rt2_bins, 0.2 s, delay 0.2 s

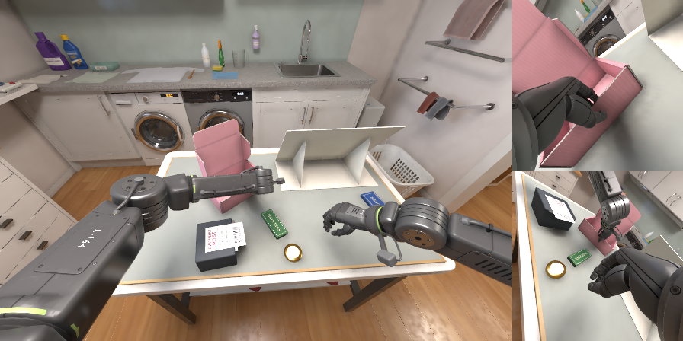R 395 -204 946, 10 10 -99, 70 70 14, 4, tips 13 31 105, 18 47 105, 4 48 105, -10 48 102, -23 49 91. L 620 24 858, 13 6 -99, -89 -43 -14, 1, tips 14 -32 104, 18 -47 105, 2 -44 105, -10 -41 103, -23 -42 92. Base. Head 0 43. Camera 137 -2 1402, 73 0 -68, 0 -100 0

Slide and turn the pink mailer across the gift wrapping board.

0 128 128 128 128 128 128 241 128 128 128 128 128 128 128 128 128 128 128 128 128 128 128 128 128 128 128 128 128 168 127 134 129 128 123 128 129 122 128 128 121 128 128 120 128 128 128 128 128 128
